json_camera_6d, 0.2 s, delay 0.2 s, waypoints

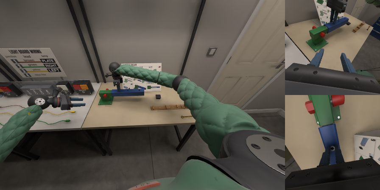R -214 -52 867, -1 75 66, -6 -66 75, 16. L -434 50 685, 67 5 74, 62 53 -59, 55. Camera 675, 1 -75 -66
{"right": {"position": [-0.214, -0.052, 0.867], "rotation": [-0.998, 0.034, -0.054, -0.063, -0.661, 0.748], "gripper": 0.016}, "left": {"position": [-0.434, 0.050, 0.685], "rotation": [0.418, -0.850, -0.322, 0.617, 0.525, -0.586], "gripper": 0.055}}

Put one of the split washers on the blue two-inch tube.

{"right": {"position": [-0.215, -0.048, 0.869], "rotation": [-0.998, 0.034, -0.055, -0.064, -0.661, 0.748], "gripper": 0.000}, "left": {"position": [-0.434, 0.050, 0.685], "rotation": [0.416, -0.854, -0.313, 0.629, 0.518, -0.580], "gripper": 0.055}}
